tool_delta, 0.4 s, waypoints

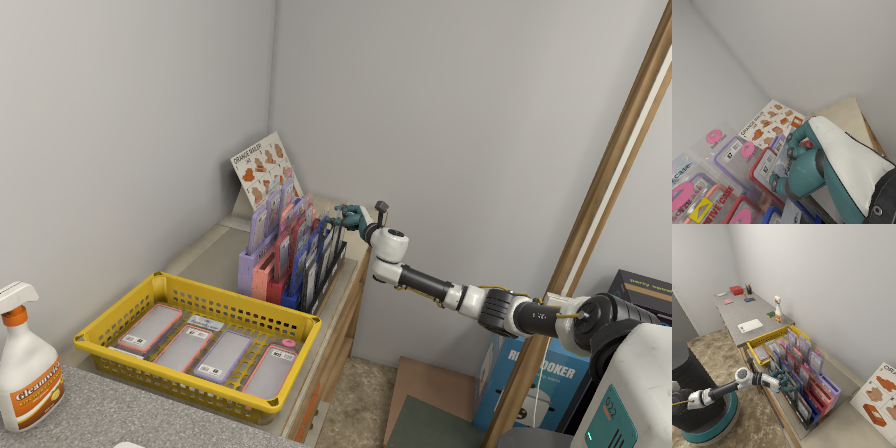R 65 559 1159, -93 20 31, 29 -13 95, 40, tips 14 19 124, 21 42 63, 2 106 126, -10 38 59, -21 38 54. Base. Camera 1650, 6 45 89, 99 -13 0

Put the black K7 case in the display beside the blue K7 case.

R490500496500500500485t499506500i500500500m501493501r500500500l501500500 B500500500
